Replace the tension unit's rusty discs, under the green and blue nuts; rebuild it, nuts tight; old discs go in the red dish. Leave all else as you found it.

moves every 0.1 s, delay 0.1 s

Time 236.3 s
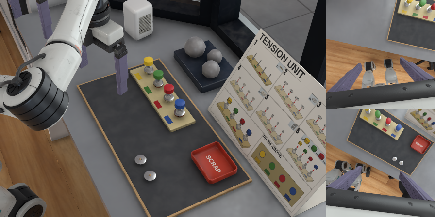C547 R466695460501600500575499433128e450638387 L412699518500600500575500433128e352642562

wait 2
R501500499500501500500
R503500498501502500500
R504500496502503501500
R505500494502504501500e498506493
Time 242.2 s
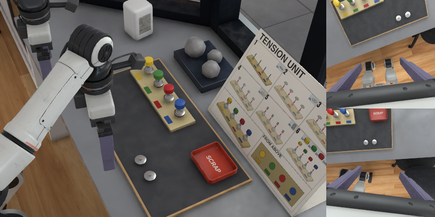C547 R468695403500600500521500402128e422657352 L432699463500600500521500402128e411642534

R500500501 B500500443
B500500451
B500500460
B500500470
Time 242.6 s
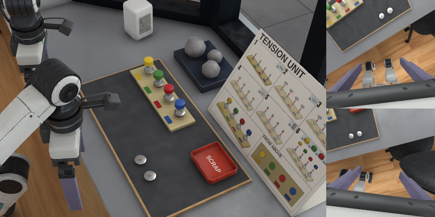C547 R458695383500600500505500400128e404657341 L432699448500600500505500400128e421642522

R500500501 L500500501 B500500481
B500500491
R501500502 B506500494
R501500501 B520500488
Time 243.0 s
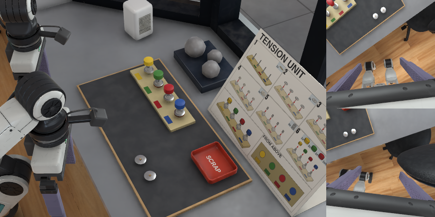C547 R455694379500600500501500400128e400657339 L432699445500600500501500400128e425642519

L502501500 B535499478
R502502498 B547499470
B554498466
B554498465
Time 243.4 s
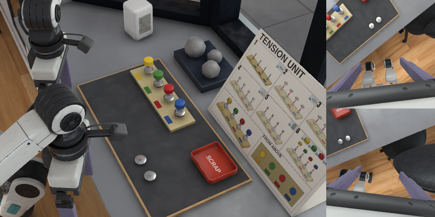C547 R467694369500600500493500400128e409657333 L450699437500600500493500400128e449642511

B549499467
B540499473
R499499501 B527499482
B511500493
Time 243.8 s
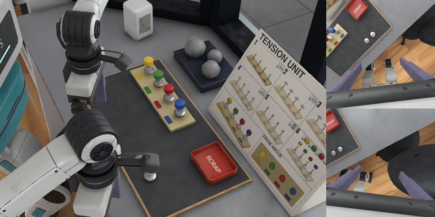C547 R478695357500600500484500401128e416657327 L466700427499600500485500401128e471642501

B502500506
B501500521
R501500501 B504500535
R503501501 L502501501 B507500547
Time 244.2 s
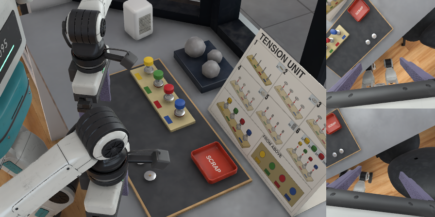C547 R485695363500600500490500401128e425657330 L468699432500600500490500400128e470642506

R501500502500499500500 B510501557
R500500501 B511501565
R501500501 L501500501 B511501569
B511500570
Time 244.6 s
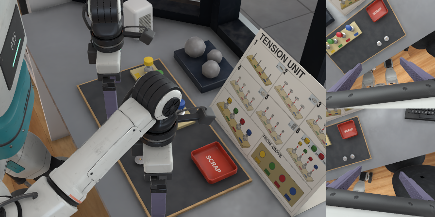C547 R506695386500600500510500401128e454657342 L476700450500600500510500400128e463642524

B510500566
B509500560
B508501551
B506501539
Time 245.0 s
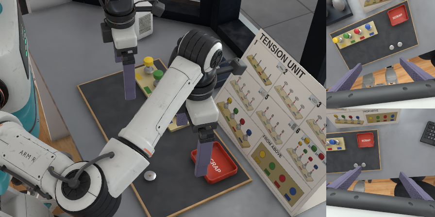C547 R521695411500600500529500404128e478657358 L480699469500600500528500404128e453642538

R500500499 B504500525
R499500498 B502500511
R499500497 L500500498
hold
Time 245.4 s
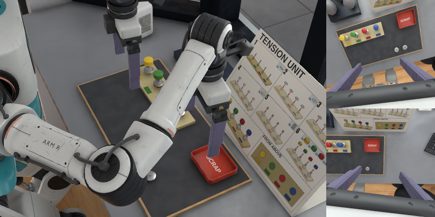C547 R524695418500600500533500406128e484657362 L480699473500600500533500406128e450642541

hold
hold
R500503505500522500460e497488499 L496509506500498500460
R499506510500545500460e497483501 L491519513500497500460
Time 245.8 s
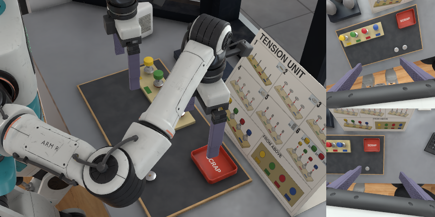C547 R523695418500600500520500402128e483655362 L480701474500600500534500406128e450643542

R498510517500552500460e502491506 L486529522500497500460
R497515523500553500460e506498510 L482536527500496500500
R497518527500553500460 L481540529500496500460
R496518529500552500460 L480541529500497500460
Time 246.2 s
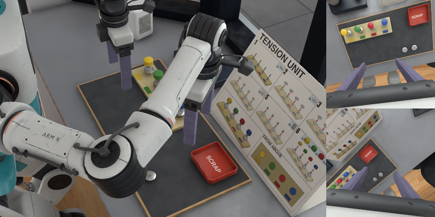C547 R522701428500600500443500418079e485653366 L472716485501600500539500408088e446650556

R496518529500552500462 L480540528500497501460
R497519529501553500500 L481538527500496501469
R497520530501553500500e509500519 L485531522500496500500
R497519530500553500500e508498520 L489522516500497500500
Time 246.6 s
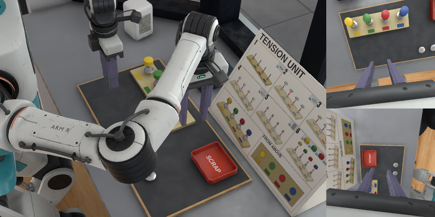C547 R521710441500600500401500485041e489653374 L464733497501600499544499410042e440659568

R496518529500553500500 L495511509
R496518529501552500500 L499503502
R497519529501552500500
R497519529500553500500
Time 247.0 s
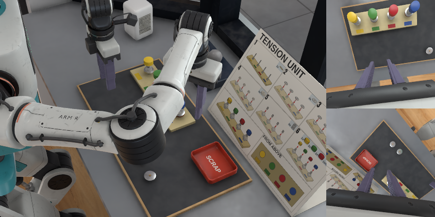C547 R519718454500600500421500561041e493654384 L463736499500600500545500411042e439660570

R496519530500553500500 L500500500500499500500
R496519530500553500500e505501525
R496519529500552500500
R497518530500552499500
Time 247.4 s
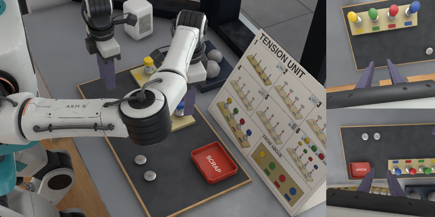C547 R518727467500600500490500600041e496655396 L463736499500600500546500411042e439660570

R497519530500553499500
R496519529500553500500
R496517527500553500500
R497515524500552500500
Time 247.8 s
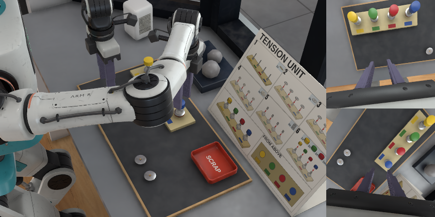C547 R516735480500600499566501575041e497658409 L463736499500600500546500411042e439660570

R498512518500552500500
R498508512500549499500
R499504506500530499500
R500500502501510500500e499495500
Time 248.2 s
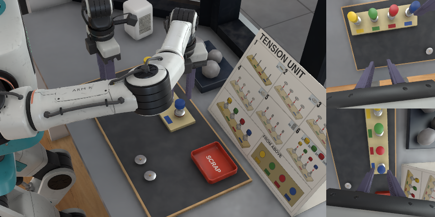C547 R516739486500600499598500519041e496659415 L463736499500600500546500411042e439660570

hold
hold
R501505500500504500500
R501511500500508500500
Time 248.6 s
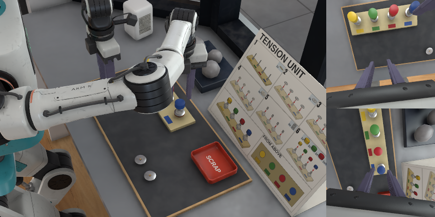C547 R516739486500600500599500515041e496658415 L463736499500600500546500411042e439660570

R501515500500510500500
R502515500500509500500
R501512500500505500500
R500507500
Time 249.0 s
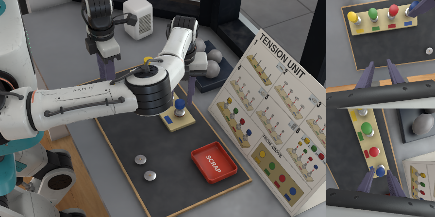C547 R516746486500600500600500503041e496661416 L463736499500600500546500411042e439660570

R500503500
hold
hold
R500500500500500500483
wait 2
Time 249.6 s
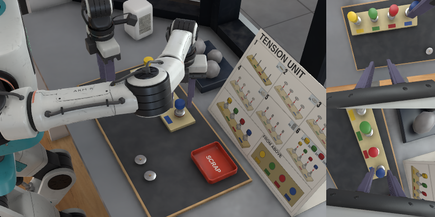C547 R516746486500600500600500503041e496662416 L463736499500600500546500411042e439660570

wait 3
R501499500500500500495
hold
hold
R501499500500475500500
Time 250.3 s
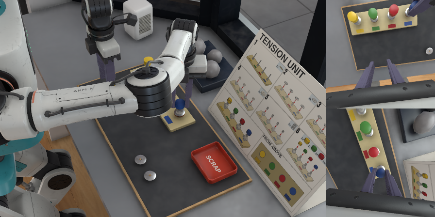C547 R516746486500600500600500503028e496662416 L463736499500600500546500411042e439660570

R501499500500450500500
R501499500500442499500
R501499500500442499500
R501499500501442499500
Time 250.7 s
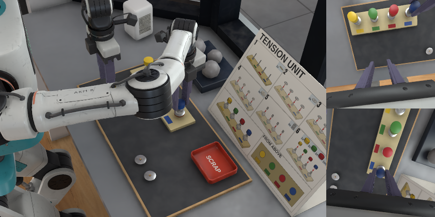C547 R516746486500600499566501575028e496664416 L463736499500600500546500411042e439660570

R501499500501442500500
R501499500501442500500
R501499500501442499500
R501499500501442499500
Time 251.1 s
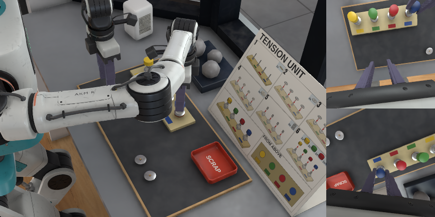C547 R516746486500600499482501598028e496665416 L463736499500600500546500411042e439660570

R501499500501441500500
R501499500501441500500
R501499500501442500500e500499497
R501499500501442500500
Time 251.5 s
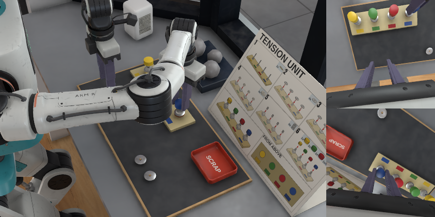C547 R516746486501600499412501547028e497666415 L463736499500600500546500411042e439660570

R501499500501442501500
R501499500501442501500
R500499500501442500500
R500499500501442500500
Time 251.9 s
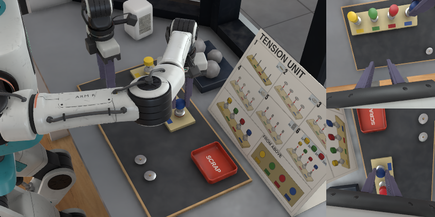C547 R516746486500600500408500461028e497667415 L463736499500600500546500411042e439660570

R500499500500442500500
R500499500500441500500
R500499500500441500500
R500499500501442500500e500498500
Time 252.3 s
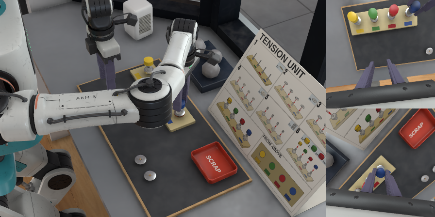C547 R516746486500600500474500403028e497668415 L463736499500600500546500411042e439660570

R500499500501442500500
R500499500501442499500
R500499500501446500533
R500499500500465500500
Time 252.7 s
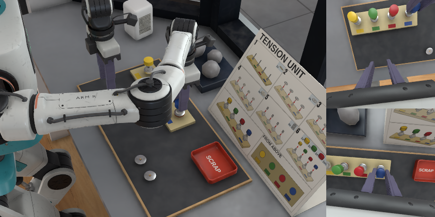C547 R516746486500600500557500418028e497668415 L463736499500600500546500411042e439660570

R500499500500491500500
R500500500500522500500
R500501500500547500500
R500501500500557500500
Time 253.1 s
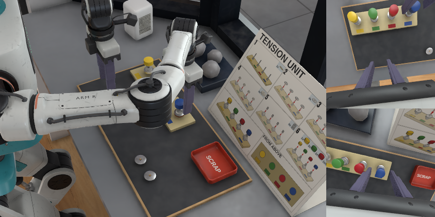C547 R516746486500600500534500406061e497668415 L463736499500600500546500411042e439660570

R500500500500558500500
R500500500500558500500
R500500500500558500500e500495500 Le500501500
R500500500500558500500
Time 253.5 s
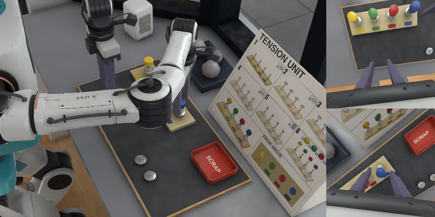C547 R516746486501600500448500415061e497667415 L463736499500600500546500411042e439660570

R499499500500558501500
R500500500500558501500
R501500500500558500500
R500500500500558500500
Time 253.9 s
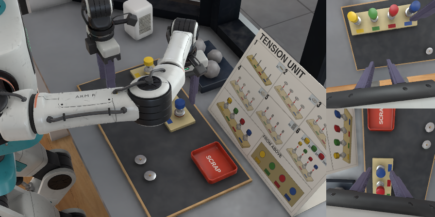C547 R516746486500600500401500488061e497667415 L463736499500600500546500411042e439660570

R500500500499558500500
R500500500499558500500
R499500500500558500500
R499500500500558500500e500496500
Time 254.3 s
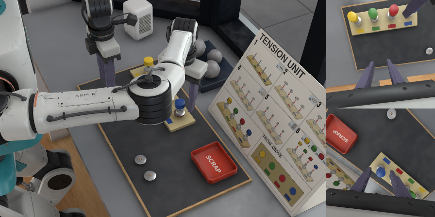C547 R516746486500600500428500570061e497666415 L463736499500600500546500411042e439660570

R500500500500558500500
R500500500500558500500
R500500500500558500500
R500500500500558500500
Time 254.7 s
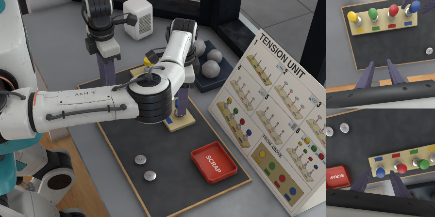C547 R516746486500600500510500600061e497665415 L463736499500600500546500411042e439660570

R500500500499558501464e499494503
R501500500499558501500
R500499501500554500500
R499499500500533500500
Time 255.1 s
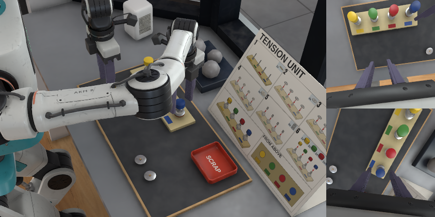C547 R516746486500600500583500556061e496663416 L463736499500600500546500411042e439660570

R500500499500511500500
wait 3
R500501500500500500496
hold
hold
R500501500500475500500
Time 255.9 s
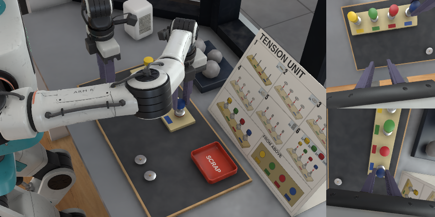C547 R516746486500600500588500548029e496663416 L463736499500600500546500411042e439660570

R500501500500450500500
R500501500500443500500
R500501500500443500500
R500501500501442500500
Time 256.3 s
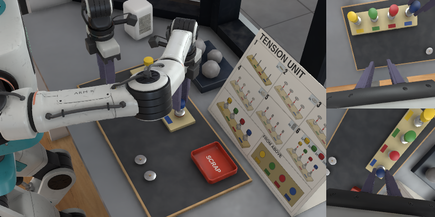C547 R516746486500600500536500593029e496664416 L463736499500600500546500411042e439660570

R500501500501442500500
R500501500501442500500
R500500500501442500500
R500500500501443500500
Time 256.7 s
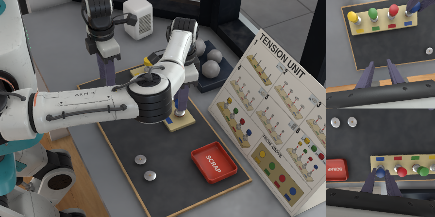C547 R516746486500600499450500587029e497666415 L463736499500600500546500411042e439660570

R500500500501443500500
R500500500501442500500e500499498
R500501500501442500500
R500501500500443500500
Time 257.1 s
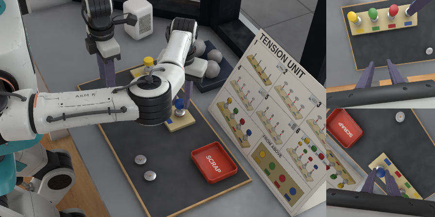C547 R516746486500600500401500516029e497666415 L463736499500600500546500411042e439660570

R500500500500443500500
R500500500500442500500
R500500500501442500500
R501500500501443500500
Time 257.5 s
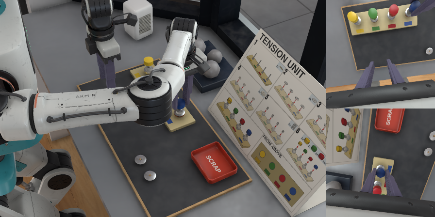C547 R516746486500600500425500433029e497668415 L463736499500600500546500411042e439660570

R501501500500443500500
R501501500500442499500
R501500500501442499500
R500500500501442500500
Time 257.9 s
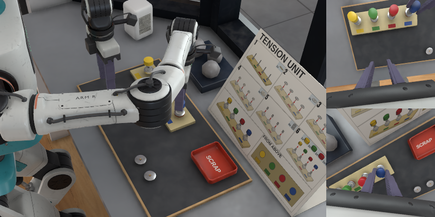C547 R516746486500600500505500400029e497668415 L463736499500600500546500411042e439660570

R500500500500443500500
R500500500500443500500e500498500
R501500500501446500533
R501501500501466500500
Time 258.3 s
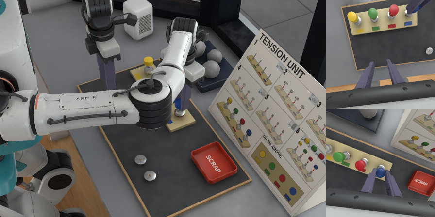C547 R516746486500600499580500440029e497668415 L463736499500600500546500411042e439660570

R500501500500491499500
R500500500500522500500
R500499501500547500500
R500500500500557500500
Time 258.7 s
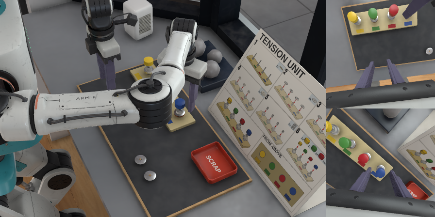C547 R516746486500600500576500435062e497669415 L463736499500600500546500411042e439660570

R500500500500558500500
R500500500500558500500
R500500500500558501500e500496501 Le500501500
R500500500500558501500
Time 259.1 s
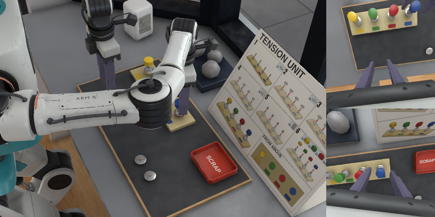C547 R516746486500600500497500400062e497668415 L463736499500600500546500411042e439660570

R500500500500558500500
R500500500500558500500
R500500500500558500500
R500500500500558500500
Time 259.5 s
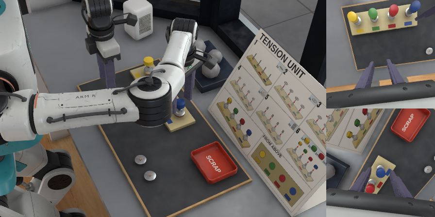C547 R516746486500600500420500440062e497667415 L463736499500600500546500411042e439660570

R500500500500558501500
R500500500500558501500
R500500500499558500500
R500500500499558500500e500496503
